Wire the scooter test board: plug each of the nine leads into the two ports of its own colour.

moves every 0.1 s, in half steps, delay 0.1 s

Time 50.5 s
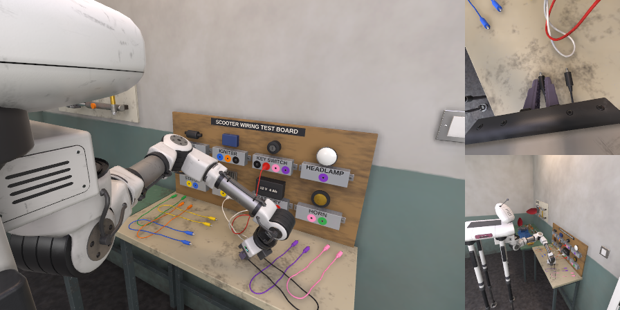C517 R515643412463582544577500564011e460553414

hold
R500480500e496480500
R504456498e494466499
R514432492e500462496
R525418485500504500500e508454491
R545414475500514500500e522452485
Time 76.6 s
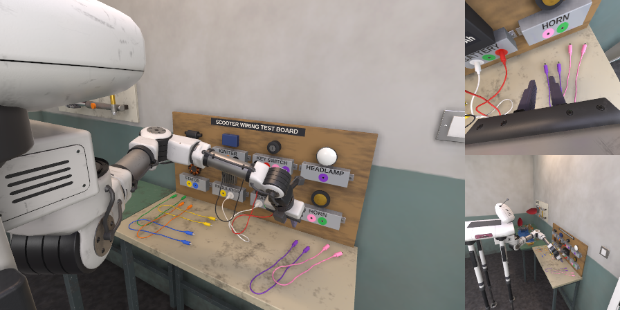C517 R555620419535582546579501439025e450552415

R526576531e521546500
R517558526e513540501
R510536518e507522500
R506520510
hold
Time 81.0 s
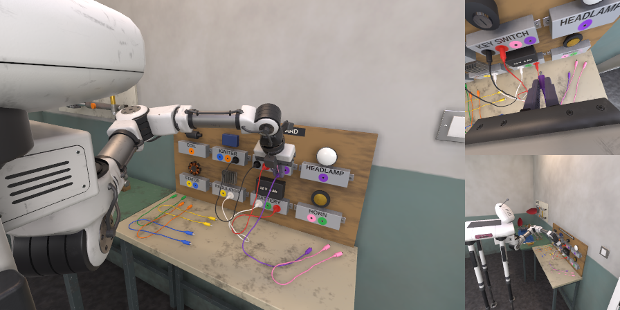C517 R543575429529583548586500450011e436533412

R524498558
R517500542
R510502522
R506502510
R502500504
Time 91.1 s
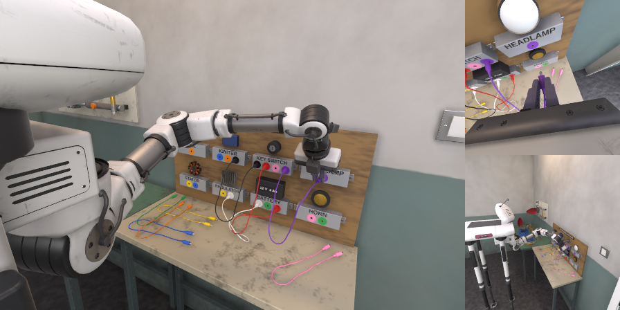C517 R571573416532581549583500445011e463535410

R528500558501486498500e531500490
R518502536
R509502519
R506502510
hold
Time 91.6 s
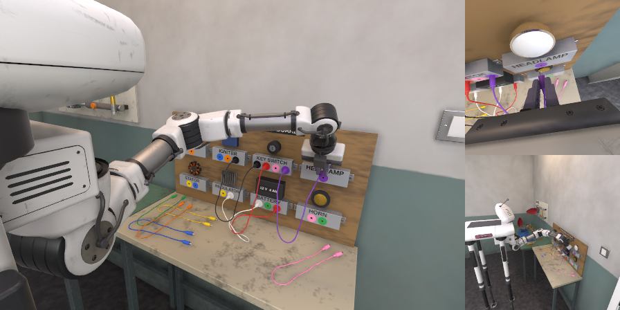C517 R577574427528581552587500452011e470536408

R500500500
hold
hold
hold
R502512504
R503522506
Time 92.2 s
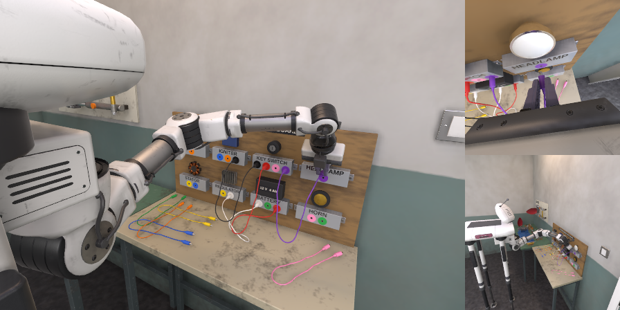C517 R577574427528581552587500451011e470536408

R507532509
R507534511
R508524514
R508510514
R508504514
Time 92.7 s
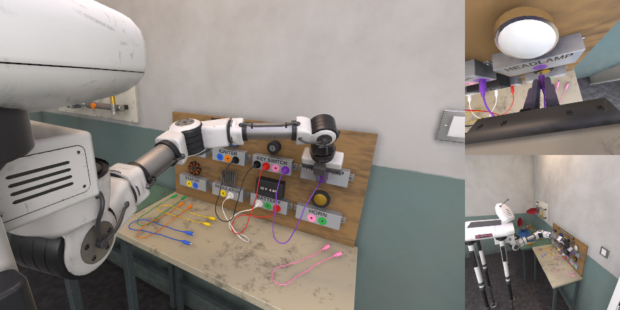C517 R579581431528581552587500451011e472541408

R510502515
R509500517
R509498517500500500500
R511498520e509498496
R512500523e506496497
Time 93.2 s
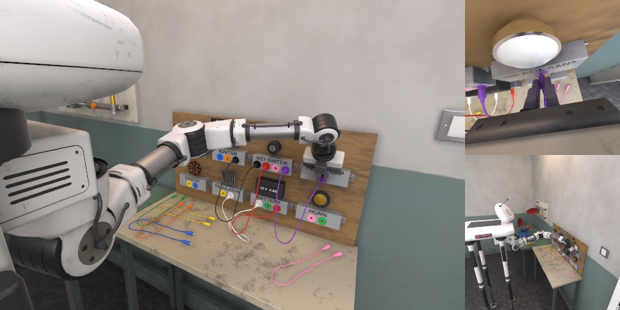C517 R580581433527582550587501451011e474541408

R510500522
hold
hold
R503500506503500499500
R500500500500500500500
R499500497
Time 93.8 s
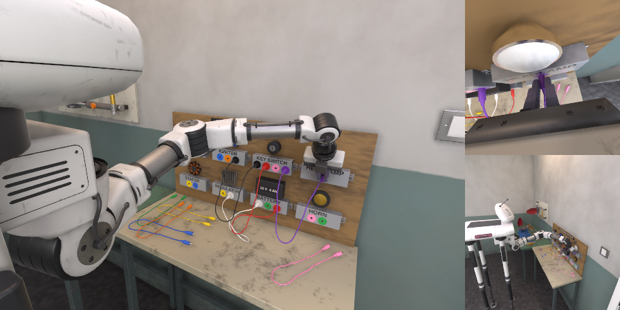C517 R581581434527582550587501451011e474541407

hold
hold
R498500499500500500515
hold
hold
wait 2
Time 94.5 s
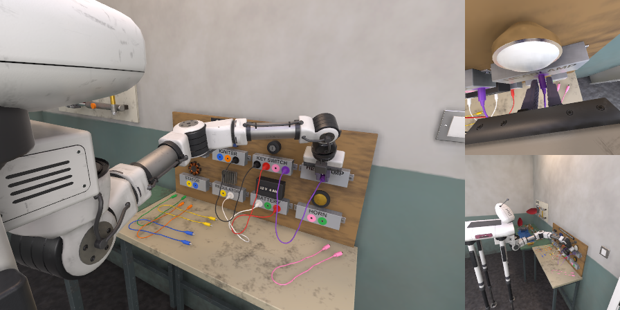C517 R581581434527582550587501451026e474541408

hold
R497492494
R492476482
R481464461
R468462440500502500500e474470501
R460476426500506500500e465474505
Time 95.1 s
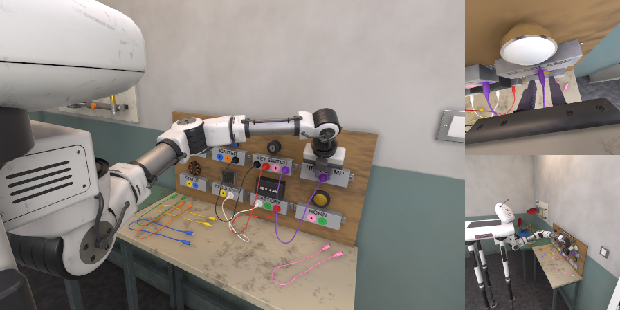C517 R579577429527582550587501451026e472539408

R458498417500512500500e463486508
R463520420499514502500e466498510
R470534432499514502500
R481548445500514500500
R493560461500514500500
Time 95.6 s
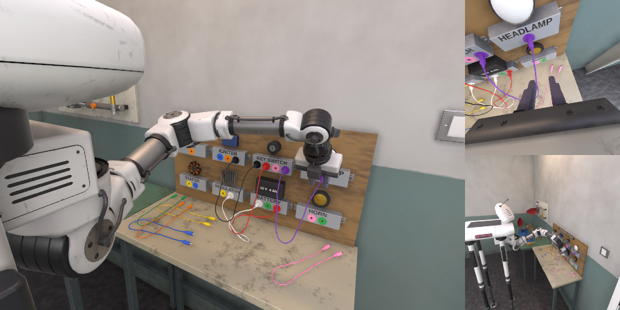C517 R569577409532582547582501443026e463536410

R504574474499514502500e499536509
R512586488500516500500e503536506
R520594498500518500500
R524596507500518500500
R529594517500518500500e503554506
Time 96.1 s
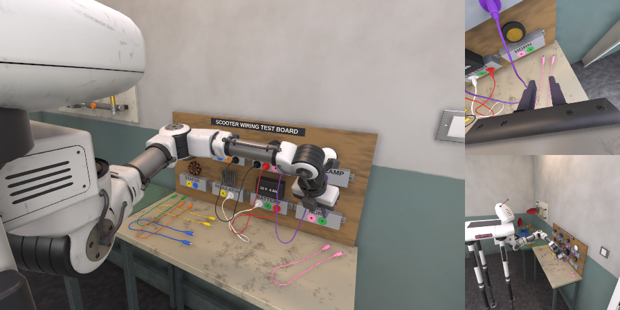C517 R570598402539582542573501431026e463546412

R533590526500518500500e505548503
R536584537501518498500e506550501
R540580551501518498500e509546501
R542574559500516500500
R541568561498510499500
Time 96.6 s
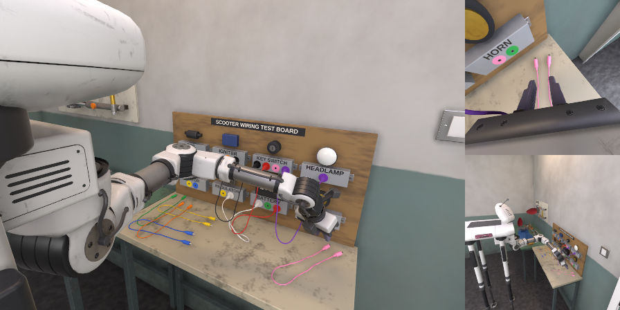C517 R579622410546582535560501420026e465560413

R534554552499504497500
R524536537501502498500
R515518522e512504495
R508508510e506502497
R502502504e505502499
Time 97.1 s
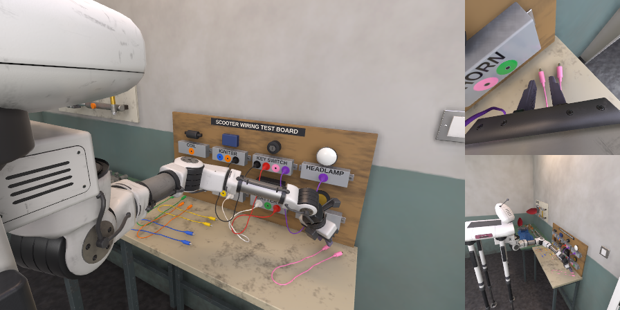C517 R587636422548582532555501417026e470568411

hold
hold
hold
hold
hold
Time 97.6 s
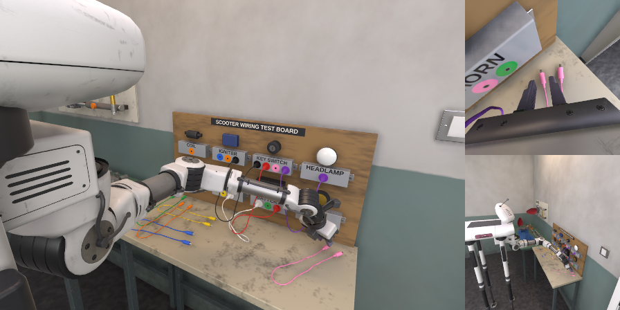C517 R587636422548582532555501417026e470568411

R506508506
R513518510498498499500
R513528510
R509532508
R507526504
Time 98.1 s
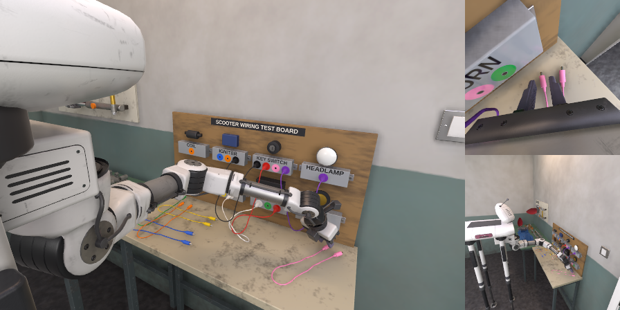C517 R589641424548582532556500417026e473572409

R503516502
R500508500
R500504500
hold
R500500500500498500474
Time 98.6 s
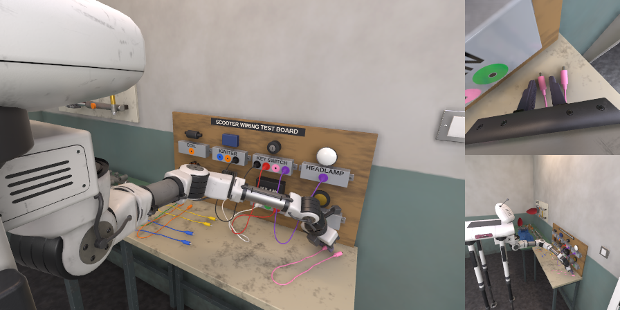C517 R590644424548582532556500417026e473574409

hold
hold
hold
hold
hold
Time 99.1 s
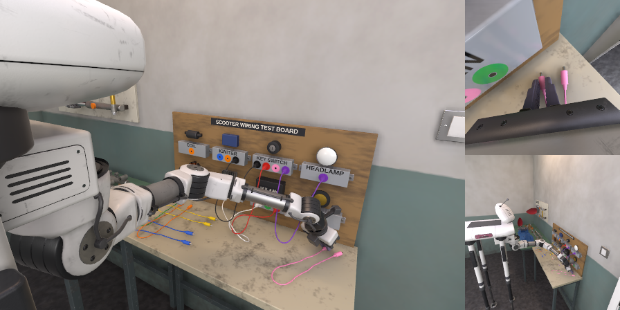C517 R590644424547582533557500418012e474574409

hold
hold
hold
hold
R490486494e487484506
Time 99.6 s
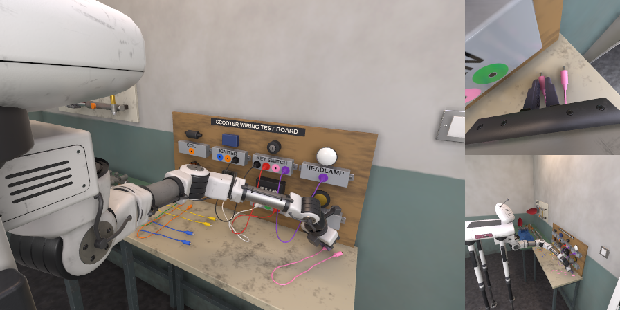C517 R590644424547582533557500418011e474574409

R478466482
R469446470
R464432455
R460424449501496503500e470452512
R461422447501490503500e481446509
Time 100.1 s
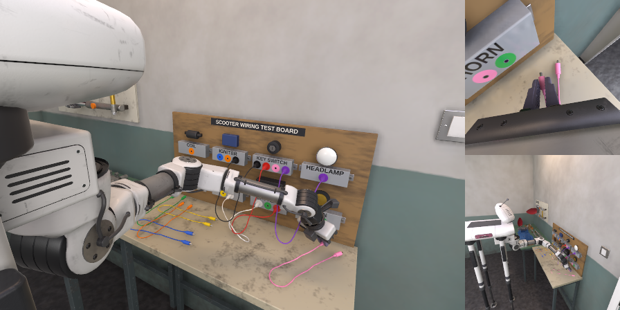C517 R584633418548582533557500418011e467567412

R461422447500486500500
R457426454500486500500
R454424468500488500500e477452503
R450428482499488502500e470450503
R445432495499488502500e461454503
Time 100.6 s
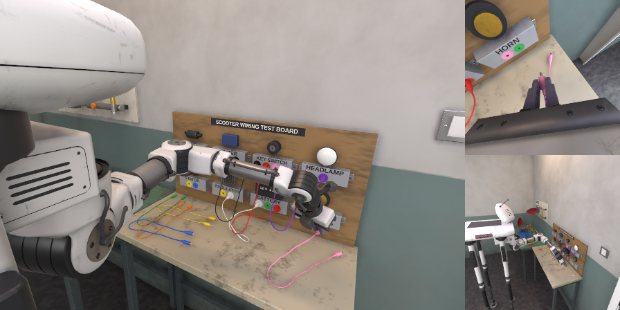C517 R571610406543581539566500425011e459552414

R440434511500486500500
R435434524500486500500
R431434534500486500500
R429436537500486500500e432462497
R429436537500486500500
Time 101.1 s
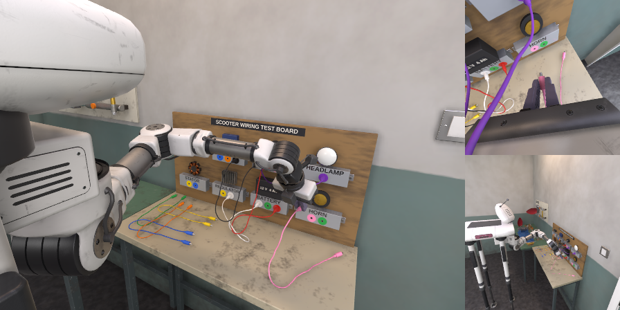C517 R556593410539581543575500433011e447545414

R433440539500488500500
R439444541502488501500
R451452548500488500500e455476490
R463460555500488500500
R479470564500490500500
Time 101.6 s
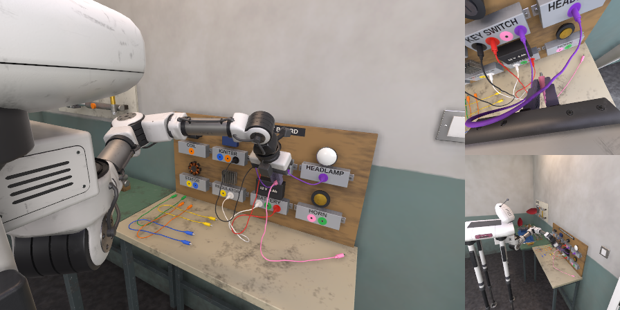C517 R539577422534581548582500443011e430537412

R494480570500490500500
R508490577500490500500e513500501
R516498576500492500500e521502503
R517502561501494498500e521504503
R512502542
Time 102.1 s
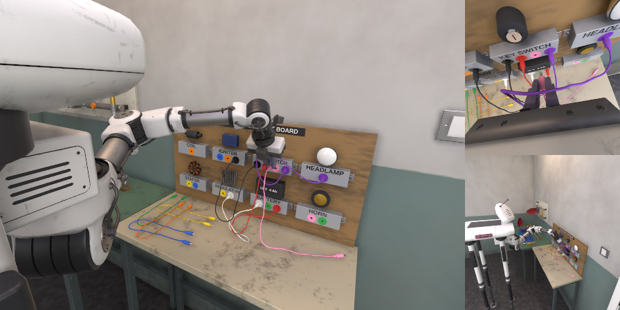C517 R538573442529582550587500450011e431536412

R507500523
R504500509
hold
hold
hold
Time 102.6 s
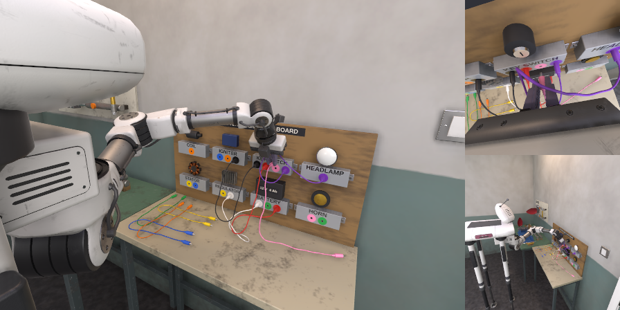C517 R540573448529581551587500452011e433537413

hold
R501512503499500502500
R502524508
R505532512499500502500
R506532513
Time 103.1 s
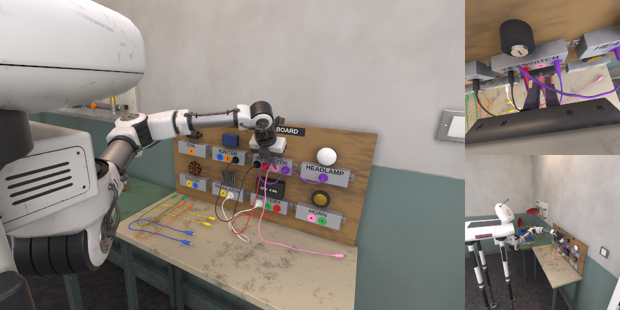C517 R540576448528581551587500452011e433539413

R507522511
R508512514
R509504517
R509500517
R508498514e512494500
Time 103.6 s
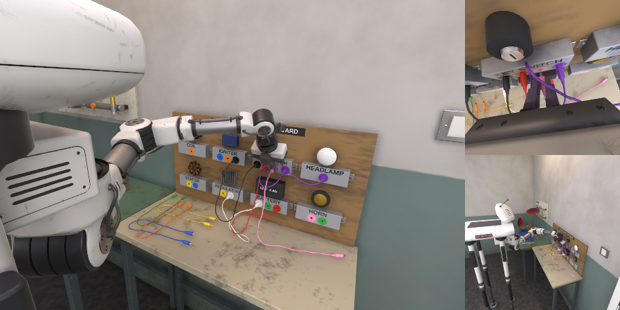C517 R542581452528582551587501451011e436542414

R508498514
R509498519
R510500522
R510500522
hold
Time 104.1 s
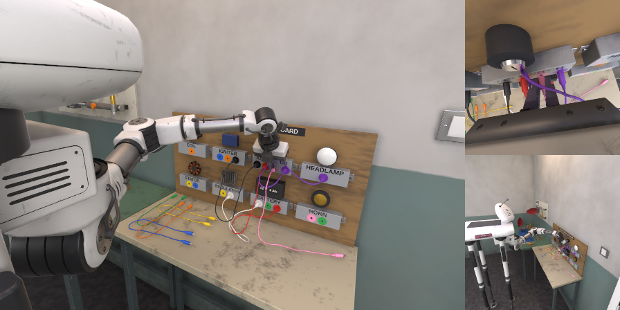C517 R544581455527583549587501451011e438542414

hold
R501500505503500499500
R498500499500500500500
R497500498
hold
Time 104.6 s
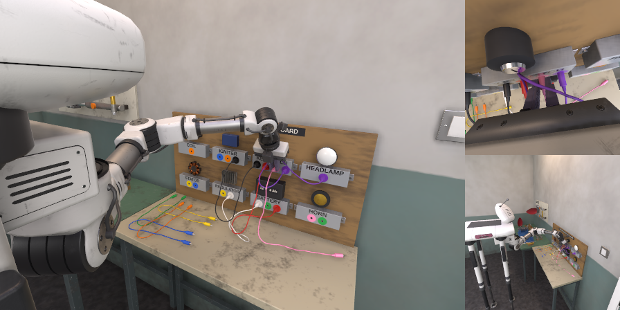C517 R544581455527583549587501451011e438542414

hold
R500500500500500500500
hold
hold
hold
R498500499500500500514
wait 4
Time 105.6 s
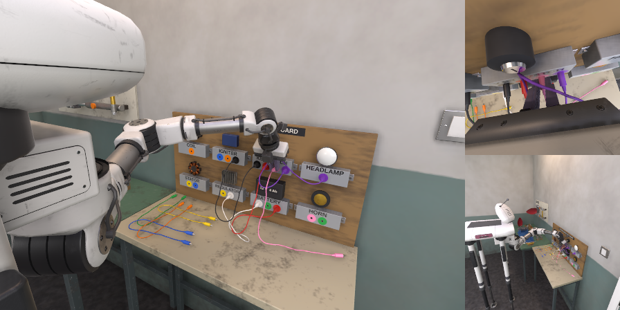C517 R544581455527583549587501451011e438542414

hold
R498494496
R493480484499500502500
R484468468
R473464443
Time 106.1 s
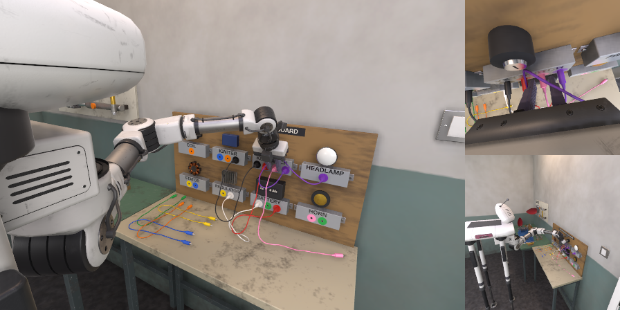C517 R543579453527583549587501451025e437541414

R466472424500506500500e457478491
R464492412500518500500e445488491
R467508406499528502500e444504493
R474520410499530502500e452514495
R486526420500528500500e467516497
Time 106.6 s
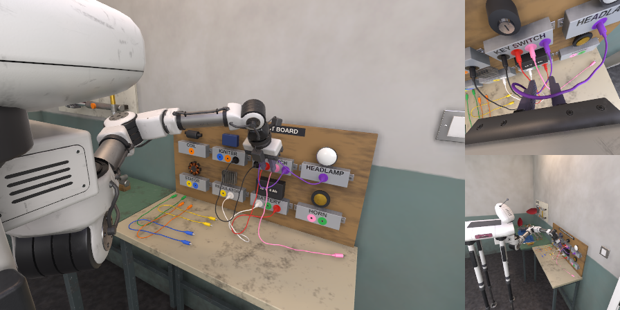C517 R534574433532583546581501441025e425538412

R506532427500526500500
R527540435499526502500
R545548447499526502500
R560554456500528500500e541526513
R572556461500530500500
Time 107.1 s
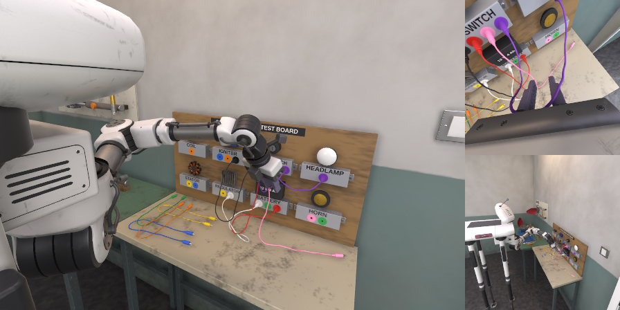C517 R539585413543583535562501421025e427545414

R576558461498530499500
R578558462498532499500
R578560462501532498500e559538507
R577560464501532498500e559530502
R575558470500530500500
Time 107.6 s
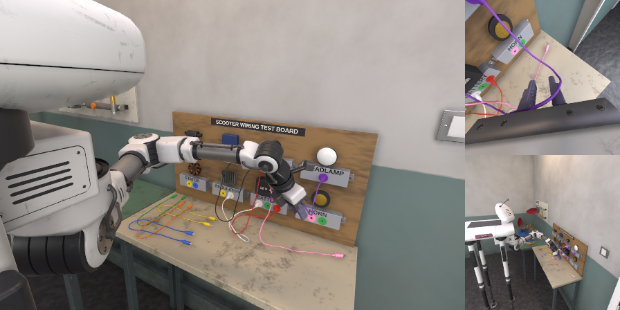C517 R560601402552583521536501407025e444555416

R571558481498530499500
R565558496499528497500
R558562511499526497500e538538494
R555562525499528497500
R551562539500528500500
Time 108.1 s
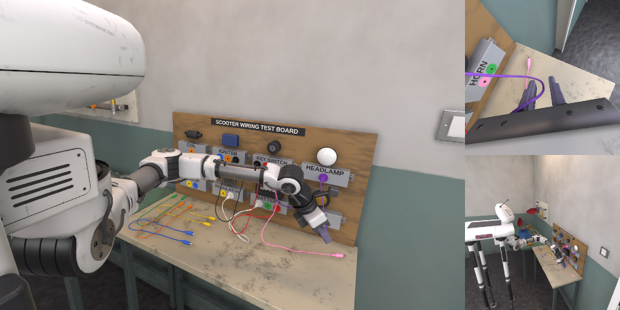C517 R577616399556583507512501401025e455564415

R548564549500526500500
R545562554499518497500e540540487
R540554551499508497500e539532486
R528538540
R516522523
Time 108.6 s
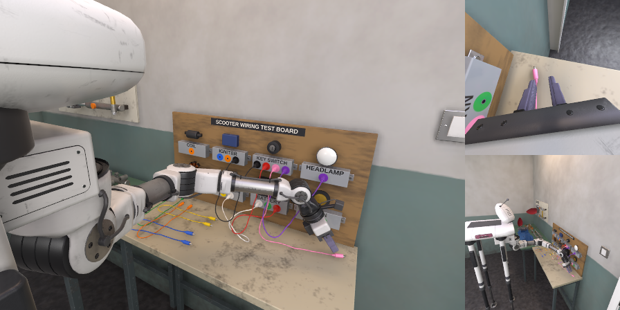C517 R589633411556582496492500400025e466575412

R507510511
R503504506
hold
hold
hold
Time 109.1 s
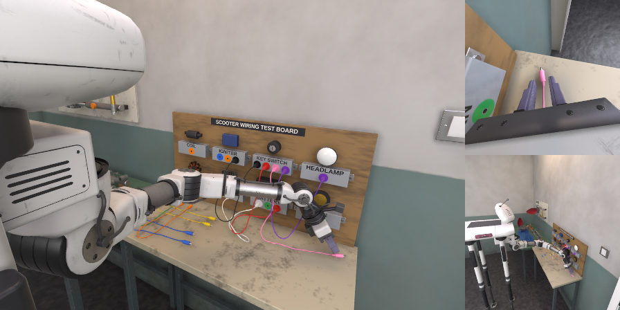C517 R592637414557582496492501400025e468577410

hold
R509506501500502500500
R519514499500506500500
R522524499500506500500
R516530500500506500500
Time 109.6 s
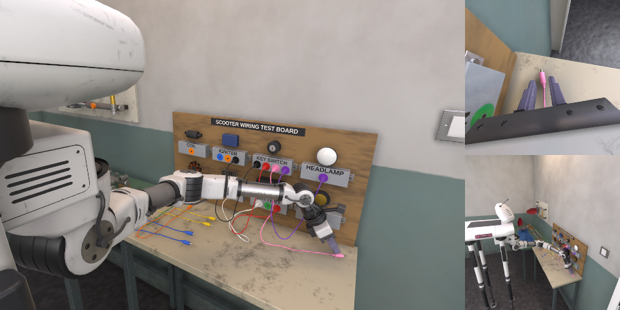C517 R594638414557582495490501400025e470578409

R509524501
R504516500
R502508501
R500504500
hold
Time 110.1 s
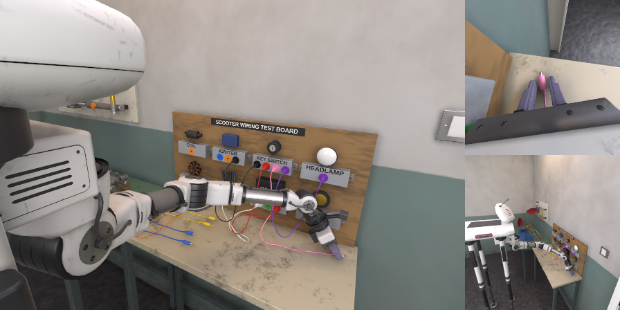C517 R596644414556582494488501401025e473582407

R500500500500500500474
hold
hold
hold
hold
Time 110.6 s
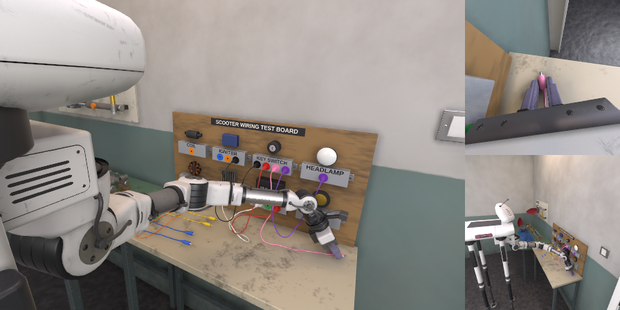C517 R596644414556582494488501401012e474582407

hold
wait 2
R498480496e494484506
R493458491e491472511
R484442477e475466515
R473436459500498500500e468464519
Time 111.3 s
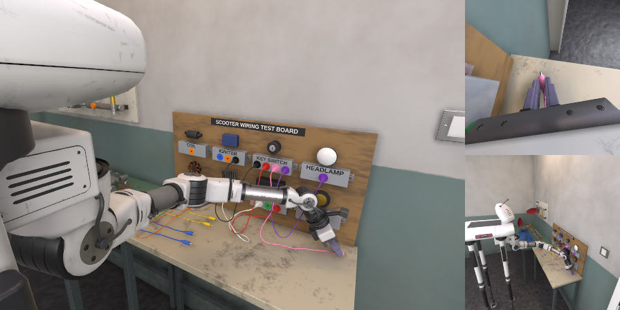C517 R596640413556582494488501401011e472578409

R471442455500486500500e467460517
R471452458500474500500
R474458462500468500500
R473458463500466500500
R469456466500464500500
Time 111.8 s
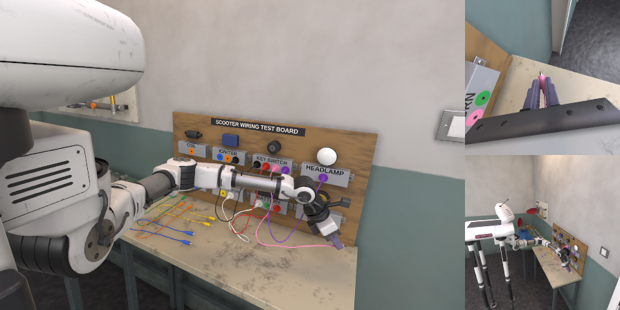C517 R588624403557582504504501400012e464568413

R465456468500464500500
R459460478500464500500
R452464488498464499500
R447470504498464499500e479472504
R445476519500464500500
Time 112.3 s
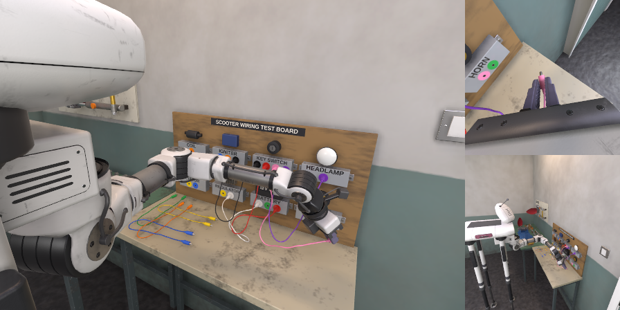C517 R578613396554581522537501407011e460561414

R449486535499464502500
R461494547499464502500
R478502557500464500500
R493508563501464498500
R506512564500464500500e523504497
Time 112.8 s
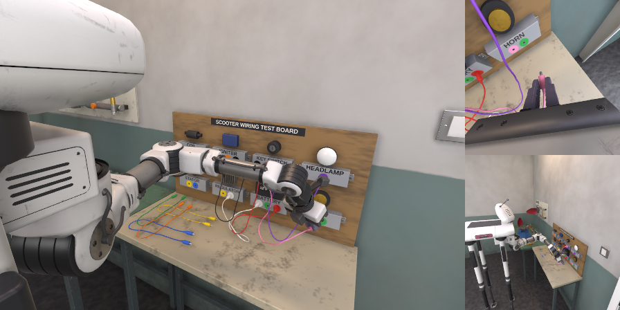C517 R567609406543581539566500425011e455558415

R515514562500466500500e535500492
R520514561503468499500e540502491
R523516560501472498500e540512491
R522510550500484500500e526508495
R515510534e514506496
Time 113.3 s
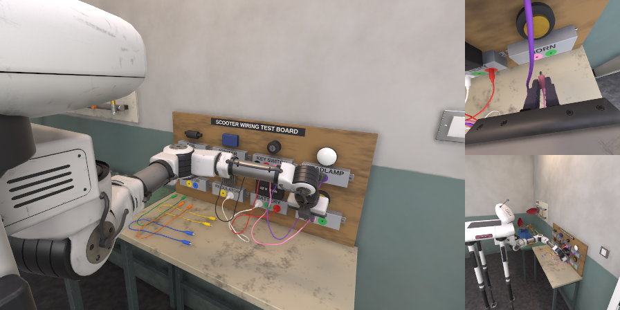C517 R571613425529581551587500451011e465560413

R508506518e505504499
R504502509
R502500504
hold
hold
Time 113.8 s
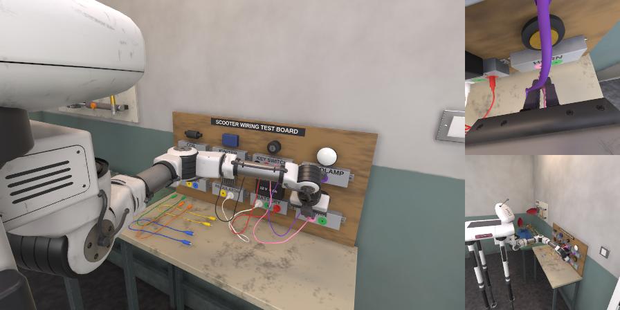C517 R573615429528581551587501451011e466561413

hold
hold
hold
hold
R502510501498500499500
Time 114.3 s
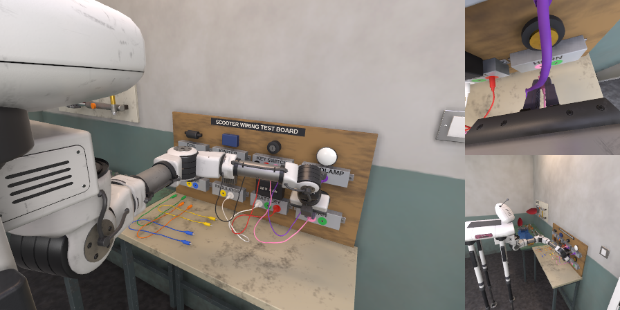C517 R573615429528581551587501451011e466561413

R504522505496500500500
R504532509495500501500
R506534510496500502500
R508524514496500502500
R510512515
